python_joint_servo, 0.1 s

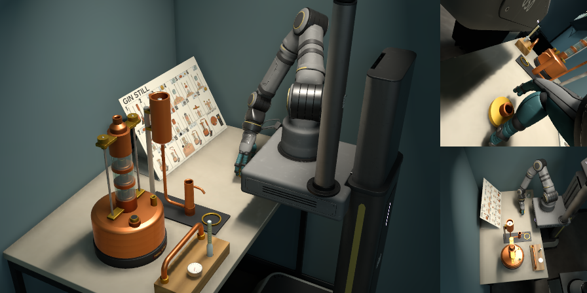R joints 74 50 35 132 0 30 -132, 266 -56 778, -1 -1 -100, 4 100 -1, 81, tips 13 -11 103, 18 88 105, 4 90 105. Torso joints 576. Base. Camera -402 1390 1841, 40 -75 -53, -88 -47 0
arm.servo_j([1.299, 0.872, 0.609, 2.299, 0.004, 0.532, -2.302])
arm.gripper.move(0.081)
arm.move_thumb(0.013, -0.011, 0.103)
arm.move_index(0.018, 0.088, 0.105)
arm.move_middle(0.004, 0.090, 0.105)
torso.move(0.576)
base.move(0.000, 0.000, 0.000)

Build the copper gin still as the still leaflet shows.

arm.servo_j([1.279, 0.915, 0.585, 2.277, -0.010, 0.510, -2.305])
arm.move_thumb(0.013, -0.006, 0.104)
arm.move_index(0.018, 0.082, 0.105)
arm.move_middle(0.004, 0.084, 0.105)
